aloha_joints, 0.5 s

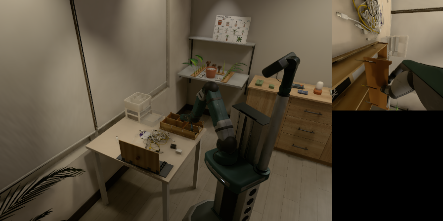R joints 98 38 119 -39 -59, -49 -596 121, -59 -48 -65, 57 -82 8, 0, tips 16 39 124, 16 53 125, 6 45 63. Torso joints 583. Base. Camera 843 745 1151, -40 -76 -51, -89 46 0
[1.717, 0.670, 2.068, -0.682, -1.032, 0.00, 0.016, 0.039, 0.124, 0.016, 0.053, 0.125, 0.006, 0.045, 0.063, 0.583, 0.000, 0.000, 0.000]

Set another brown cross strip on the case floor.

[1.717, 0.700, 2.060, -0.704, -1.032, 0.00, 0.017, 0.050, 0.120, 0.018, 0.042, 0.121, 0.006, 0.045, 0.063, 0.583, 0.000, 0.000, 0.000]
